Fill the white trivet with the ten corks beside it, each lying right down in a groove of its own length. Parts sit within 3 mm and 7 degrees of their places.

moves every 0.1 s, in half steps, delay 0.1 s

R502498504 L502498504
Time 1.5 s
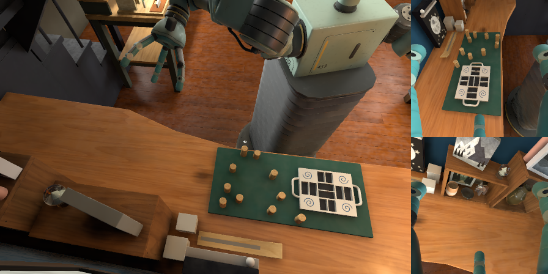C560 R459613363459549423412502548142t500418647i571541647m429541647e526573356 L634630324412547499480466592142t500582647i571459647m429459647e710656363

B499497500
B496488500
B492475500
B488463500
B484453500
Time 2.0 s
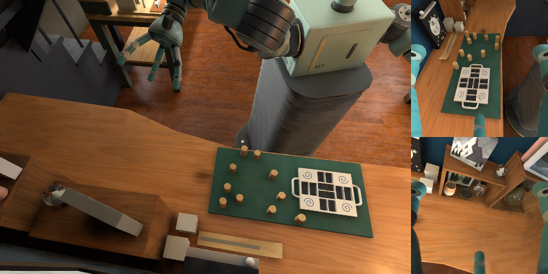C560 R455612363459549423412501548142t500418647i571541647m429541647e522573356 L630630325411546499481465592142t500582647i571459647m429459647e706656364

R484504504 B481444500
B479438500
B479436500
L503498501 B479437500
B480440500
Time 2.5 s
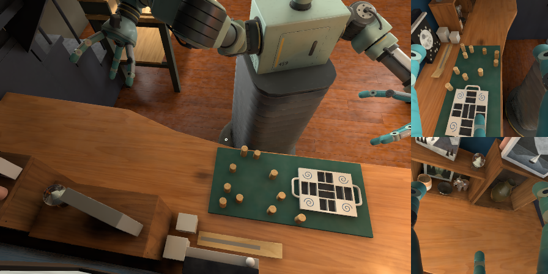C560 R422613369459549423412502548142t500418647i571541647m429541647e493573361 L597630330412547499480466592142t500582647i571459647m429459647e677656369

B482446500
B485455500
B488465500
B492477500
hold
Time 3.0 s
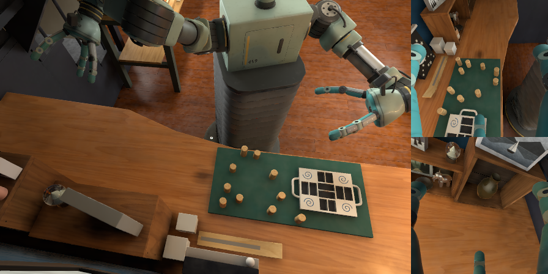C560 R397614373459549423412502548142t500418647i571541647m429541647e467573365 L572630334412547499480466592142t500582647i571459647m429459647e651656373

hold
hold
hold
hold
hold
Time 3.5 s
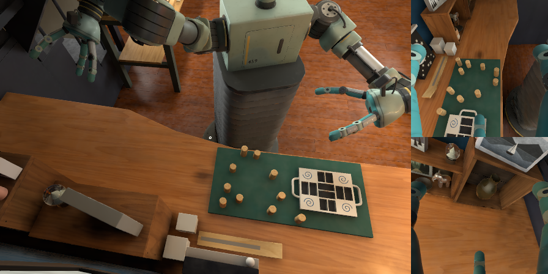C560 R398613372459549423412501548142t500418647i571541647m429541647e465573366 L573630334411546499480465592142t500582647i571459647m429459647e648656374

hold
hold
hold
hold
hold
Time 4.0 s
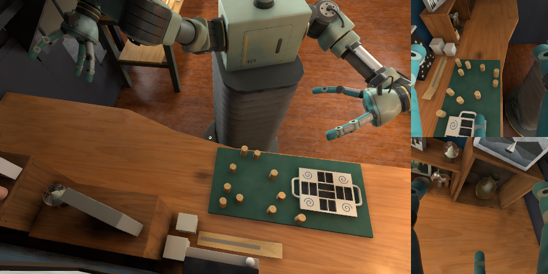C560 R397613373459549423412502548142t500418647i571541647m429541647e464573366 L572630334412547499480466592142t500582647i571459647m429459647e648656373

hold
hold
L499500503497500499500t500492500i493504500m507504500
L497504499489498497500t500488500i489506500m511506500
L490518490466496489500t500489500i490506500m510506500
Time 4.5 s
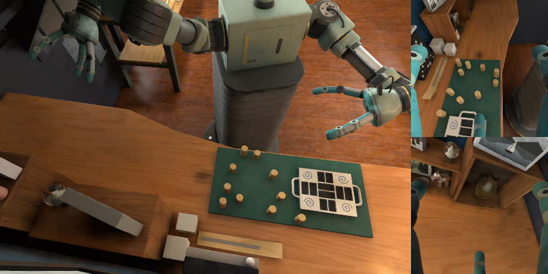C560 R397613373459549423412502548142t500418647i571541647m429541647e464573366 L572630334412547498480466592139t500578647i567461647m433461647e648656373

L481532481441494480500t500491500i491505500m509505500
L468550470419494464500t500494500i490506500m510506500
L458564461407496451500t500495500i490506500m510506500e504500503
L452574449405498438500t500495500i491505500m509505500e490486490
L449578444411502428500t500493500i490506500m510506500
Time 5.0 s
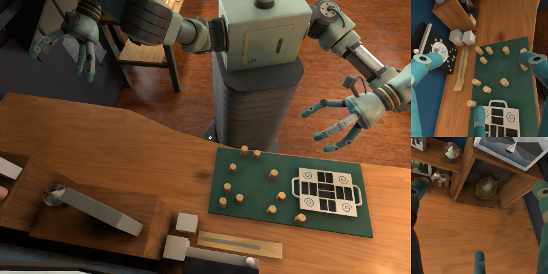C560 R397613373459549423412502548142t500418647i571541647m429541647e464573366 L567639328422557474475511596106t500565647i552470647m448470647e649656375

L449578439419506419500t500492500i490506500m510506500
L450574441431510412500t500492500i490506500m510506500
L458564448446514409500t500492500i490506500m510506500e458382457
L465552457457516409500t500492500i490506500m510506500e454350461
Re503506494 L479534470471514422500t500491500i489506500m511506500e454350470
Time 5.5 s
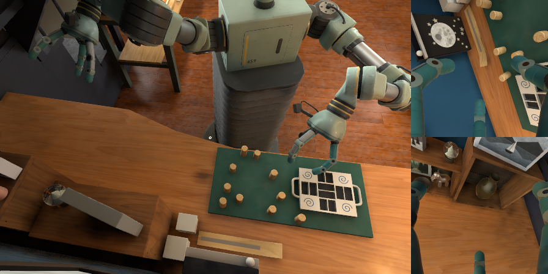C560 R397613373459549423412502548142t500418647i571541647m429541647e464573366 L558654316455571446502562579077t500553647i538478647m462478647e644646369

L490518482484512441500t500490500i489506500m511506500e458374482
L500506491492506464500t500488500i490506500m510506500
Lt500488500i495503500m505503500
Lt500487500i496502500m504502500
Lm502501499
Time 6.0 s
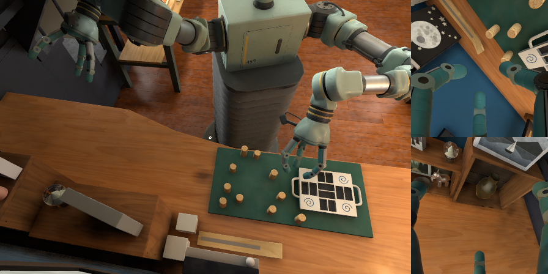C560 R397613373459549423412502548142t500418647i571541647m429541647e464574366 L556658312476576440528565571046t500536647i525486647m475486647e638624365

Lt500496499i493504498m507504498
Lt500496500i499501500m501501500
Lt500495499i495503498m504503499
Lt500490497i491505496m509505496
L503496505t500499500i502499500m498499500
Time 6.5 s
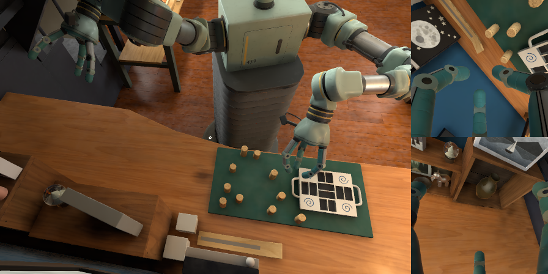C560 R397613373459549423412502548142t500418647i571541647m429541647e464574366 L556658312476576440528565571032t500526646i520489646m480489646e638624365

L503494505
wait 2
Lm499499501
hold
L502498504
hold
R502500504 L502500504
R502508504e503516494 L502510504e499512498
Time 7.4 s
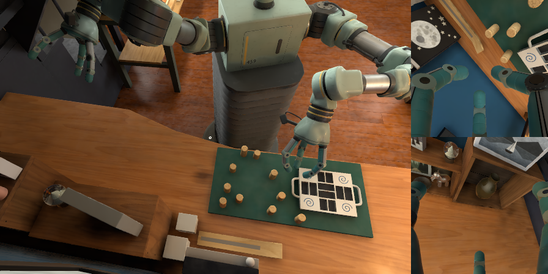C560 R397613373459549423412502548142t500418647i571541647m429541647e464574366 L556657313476576440528565571036t500526647i522487646m477487647e638623365

R502524504e503530494 L502524504e499528498
R502542504e502548492 L502544504e499546498
R502558504e500562491 L501560502e499560498
R502566504e500568491 L501566502e499568498
R501566502e501570493 L501566502e499568498
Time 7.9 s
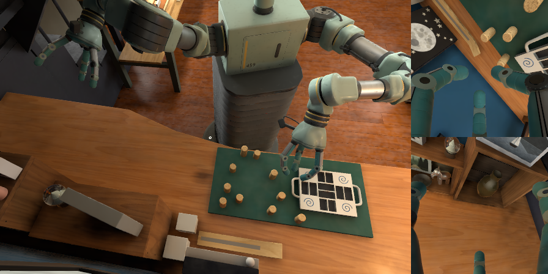C560 R397620373459549423412502548142t500418647i571541647m429541647e464578366 L556664313476576440528565571036t500526647i522487646m477487647e638628365

R502562504e503568494 L502562504e499566498
R502560504e503568494 L502560504e499566498
R504558503e503568494 L502560504e499564498
R504556503e503566494 L502556504e499562498
R504554503e503564494 L502554504e499560498
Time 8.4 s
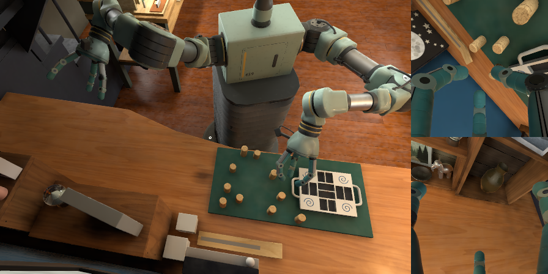C560 R397633373459549423412502548142t500418647i571541647m429541647e464591366 L556677313476576440528565571036t500526647i522487646m477487647e638641365

R502554504e503562494 L502554504e499560498
R502552504e503562494 L502554504e499560498
R502548504e504560495 L501548502e497556499
R502536504e507554496 L501536502e497546499
hold
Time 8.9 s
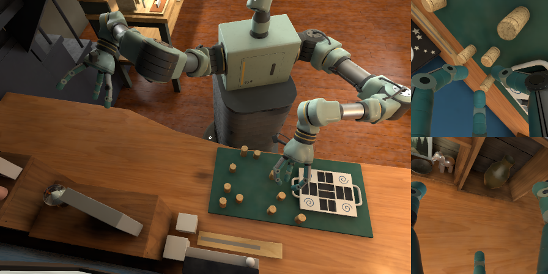C560 R397644373459549423412502548142t500418647i571541647m429541647e464602365 L556688313476576440528565571036t500526647i522487646m477487647e638652365

hold
L502498504500500500500
L502498504
hold
hold
R501498502 L502508499
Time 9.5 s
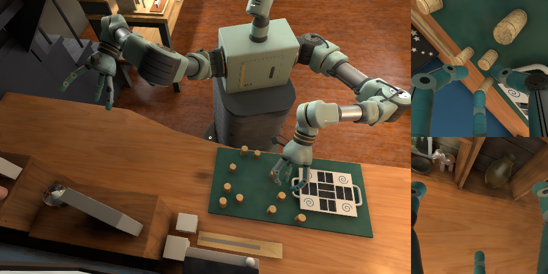C560 R397645373459549423412502548142t500418647i571541647m429541647e464606366 L556689313476576440528564571036t500526647i522487646m477487647e638655365

L501518497e499508498
L501534493e499510498
L501544490e499512498
L500552488e498524496
L500554488e497536495
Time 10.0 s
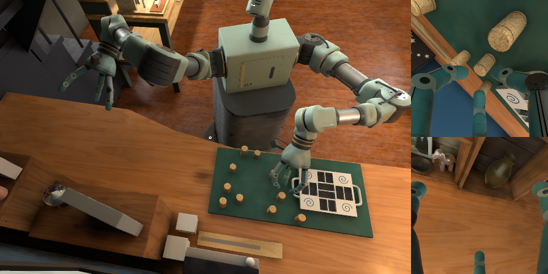C560 R397646373459549423412502548142t500418647i571541647m429541647e464606366 L556694311476577440528564571036t500526647i522487646m477487647e638656365

L500546491
L499534494
L501518497
hold
hold
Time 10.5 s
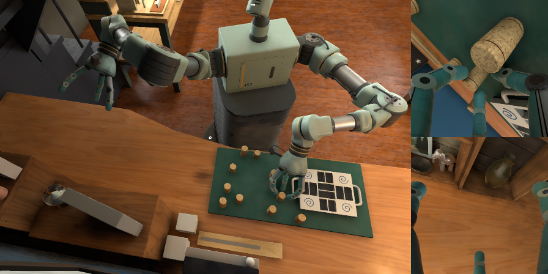C560 R397646373459549423412502548142t500418647i571541647m429541647e464605366 L556702309476577440528564571036t500526647i522487646m477487647e637661364

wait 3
L503500501
hold
hold
Li496502501m504502501
hold
hold
Li496502501m505503500
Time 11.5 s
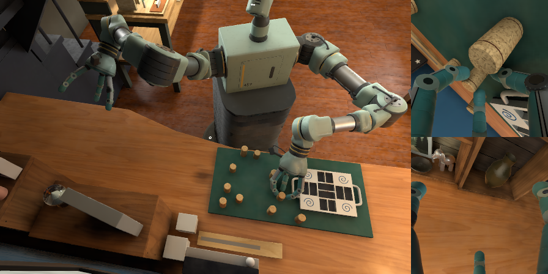C560 R397646373459549423412502548142t500418647i571541647m429541647e464605366 L556702309476577440528564571031t500525646i520489647m480488648e637661364

Li496503500m505503499
Li495503500m506503499
Li494503499m507504498
Li493503498
Li491503496m508504496
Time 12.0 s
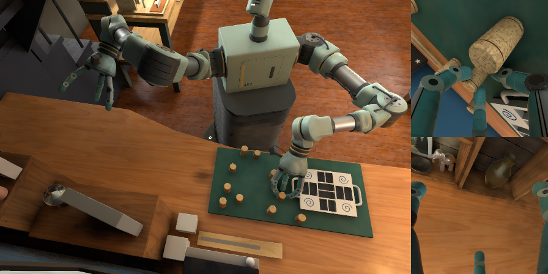C560 R397646373459549423412502548142t500418647i571541647m429541647e464605365 L556702309476576440528565571028t500526646i518490649m483491648e637661364

Lm509503496
Li490502496
Lm510501496
hold
hold
L503488501501498502500
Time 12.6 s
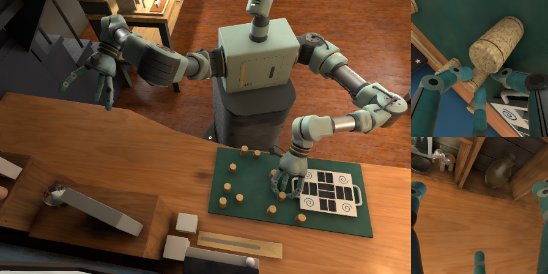C560 R397646373459549423412502548142t500418647i571541647m429541647e464605365 L556702309476576440528565571027t500526646i517491648m483491647e637661364

L504478503503492505500
L505462502508474519500
L510450501514454534500m506502498
L514446501518432549500m508501498
L521450500522418561500m508500498
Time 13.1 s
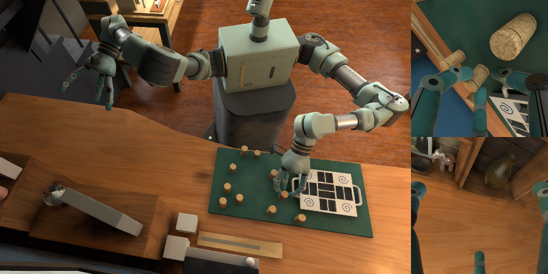C560 R397646373459549423412502548142t500418647i571541647m429541647e464605366 L557697309477577440511563577027t500526647i517491648m483492648e637660365

L529456498523408567500i492501497m510499497
L537462496525404571500i493501497m511499496e508532502
L544468492523402572500i494501498m511499496e512524505
L547474490523402572500e515520507
L551478488520402571500e526506513
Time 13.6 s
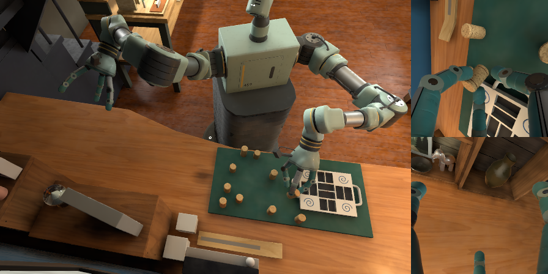C560 R397646373459549423412502548142t500418647i571541647m429541647e464606366 L563690308480577439441540570028t500526647i518492648m484489648e639663365

L553484489521402573500e523508513
L558488489520402574500e530506518
L560490488520402574500e533514518
L561496487518402575500e531512519
L560500485518402575500e531516519
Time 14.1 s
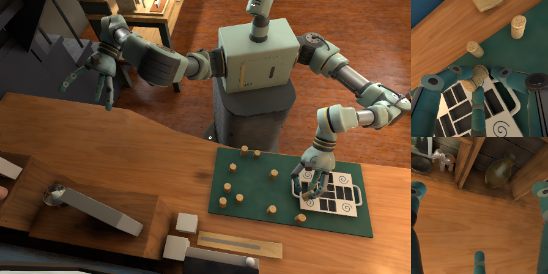C560 R397646373459549423412502548142t500418647i571541647m429541647e464605366 L573687305483576437402494519028t500526647i519492648m484489648e644664368

L559504486517402573500e530518518
L557506487515402574500e527514517
L553510489515402574500e526516518
L550512491513404575500e523516517
L542516493513404575500e519516515
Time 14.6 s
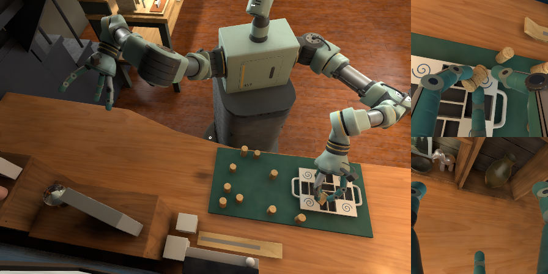C560 R397645373459549423412502548142t500418647i571541647m429541647e464606366 L584689302487576436425450457028t500526647i519492648m485489648e649667372

L536516494513408573500e516518512
L526516497510422560500e508514507
L516514500507442546500e505508504
L509506500504464528500e504502503
hold
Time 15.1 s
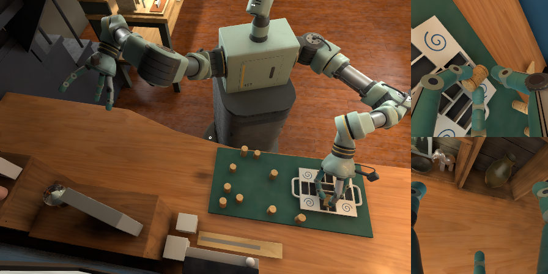C560 R397645373459549423412502548142t500418647i571541647m429541647e464606366 L590692301490576435482435427028t500526647i519492648m485489648e653670374

hold
hold
hold
hold
L497508504499490503500e493498495
L494520501498480505500e492496493
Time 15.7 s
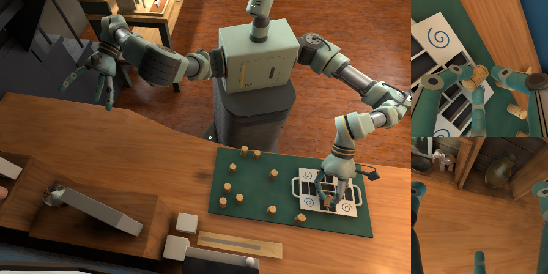C560 R397645373459549423412502548142t500418647i571541647m429541647e464606366 L590692301490575435488434426028t500526647i519492648m485489648e653669374

L494528501498480505500e495494496
L496528500e499496498
L499522498e500496500
L500514500e503496501
L502508499e500496500
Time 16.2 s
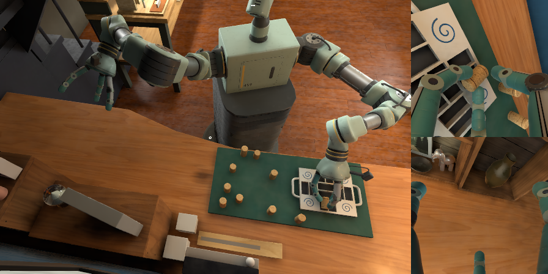C560 R397646373459549423412502548142t500418647i571541647m429541647e464606366 L589697300494575434497434425028t500526647i519492648m485489648e652668374

L502506499497500499500
L501510502488500502500
L501514506479500503500
L502512508480500504500
hold
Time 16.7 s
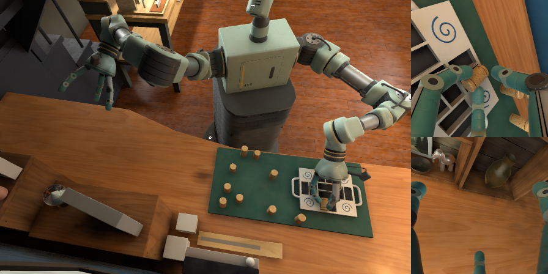C560 R397646373459549423412502548142t500418647i571541647m429541647e464606366 L589700300494570429497429430028t500526647i519492648m485489648e653669374

hold
L501500502
hold
hold
Li496500499m504500499
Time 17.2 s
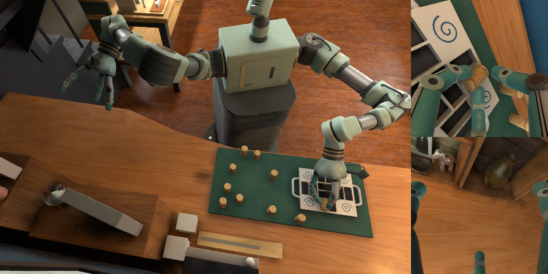C560 R397646373459549423412502548142t500418647i571541647m429541647e464606366 L589700301493567426498426433028t500526647i519492648m485489647e655672376

Li499500500m500500501
L500498500t500502500i501499500m499499500
Lt500503500i502499500m497498500
L500496500t500504500i503498500m497497500
L500494500t500501500m497497500
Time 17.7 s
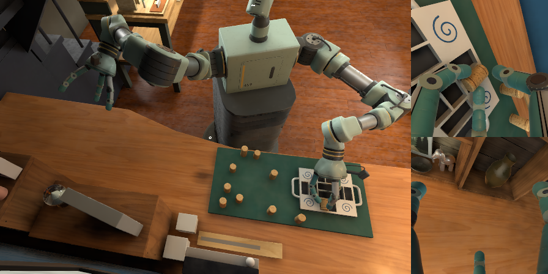C560 R397645373459549423412502548142t500418647i571541647m429541647e464606366 L589700300493568427498426432031t500528647i521491649m484490647e655672376

L501480502499500503500t500497500m497497500
L500464500501496511500
L498444496506490531500i501498499m496497500
L497432490515482556500i502497499m496499500
L493430483525472580500i501497498m497500500
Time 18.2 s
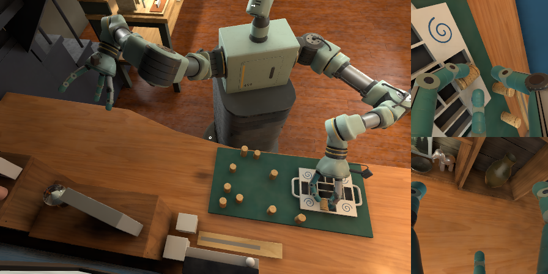C560 R397645373459549423412502548142t500418647i571541647m429541647e464606366 L589695300490568427506427431035t500526647i523489648m479486647e655671376

L490438478536466594500i500498499
L483448473547460599500
L478460469556458599500i499500500
L470470466566456592500
L467480465574456585500
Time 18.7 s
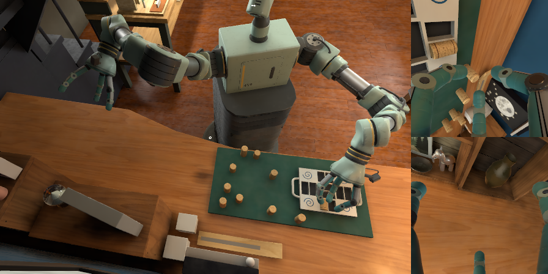C560 R397645373459549423412502548142t500418647i571541647m429541647e464606366 L585685295463572441557467425037t500526647i523487647m477486647e652675374

L466488466581454577500
L465496469587454567500
L466504471592452557500
L468510474597452547500
L473514480600450537500
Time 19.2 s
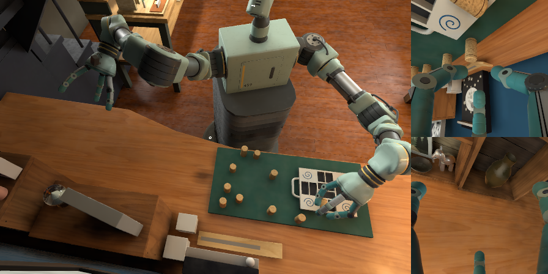C560 R397646373459549423412502548142t500418647i571541647m429541647e464606366 L578684289442575467577537449037t500526647i523487647m477486647e639675366

L479518486597452527500
L485516493581458515500
L492514498561468508500
L496508502538480502500
hold
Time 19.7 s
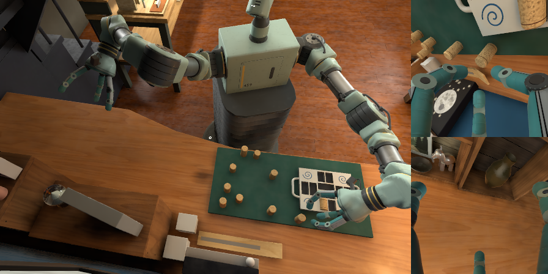C560 R397646373459549423412502548142t500418647i571541647m429541647e464606366 L574688287436577493577564501037t500526647i523487647m477486647e622664358

hold
hold
hold
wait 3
L499498507
hold
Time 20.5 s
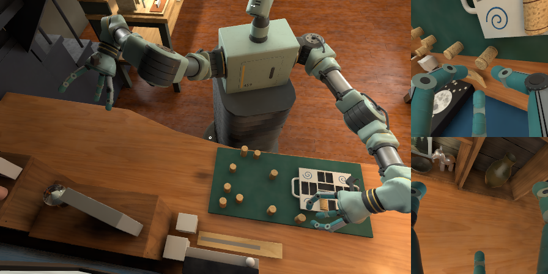C560 R397646373459549423412502548142t500418647i571541647m429541647e464606366 L574688287436577495577564506037t500526647i523487647m477486647e619662358

hold
hold
hold
L498510505
L494524506
L489546506
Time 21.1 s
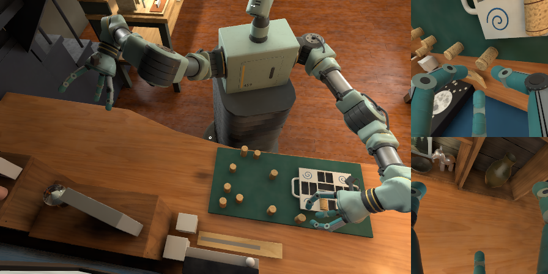C560 R397646373459549423412502548142t500418647i571541647m429541647e464606366 L574689287436577495577564506037t500526647i523487647m477486647e619663358

L484558504
L487556505
L489544504
L494526506
hold
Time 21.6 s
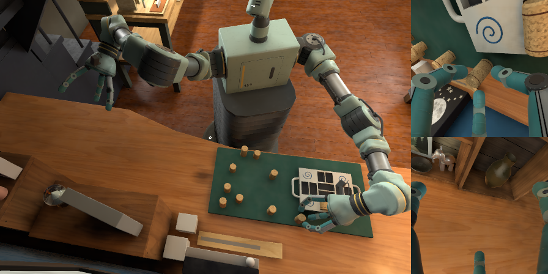C560 R397646373459549423412502548142t500418647i571541647m429541647e464606366 L571699287436577495577564506037t500526647i523487647m477486647e620670358

hold
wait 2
Li496502501m503502501
hold
Lm503502501
Li495503500m505503500
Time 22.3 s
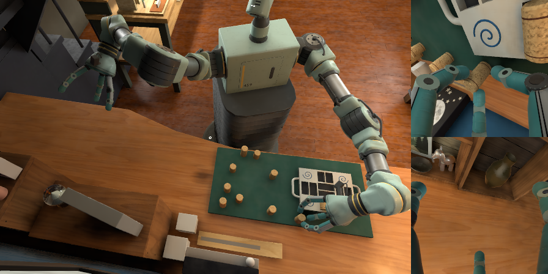C560 R397646373459549423412502548142t500418647i571541647m429541647e464606366 L571700287436577495577564506033t500526647i520488648m479488648e620672358

Li494503499m505503499
Li494503499m506504499
Li493504498m506504498
Li492504497m507503498
Li491503496m509503496
